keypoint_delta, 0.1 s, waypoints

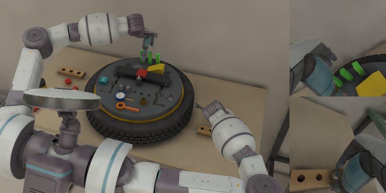R 371 1302 1108, 0 100 0, 75 0 66, 17, tips 22 32 153, 23 84 155, 9 54 93. L 14 1096 1473, 0 100 0, -29 1 -96, 107, tips 22 7 154, 27 -126 155, 5 -115 155. Base. Camera 1359, 0 70 72, 100 0 0

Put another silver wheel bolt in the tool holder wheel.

R499500500505500504498499498t500503500i500497500m500499499 L501499500494500492504500510t500503499i503502500m501490500 B500499500
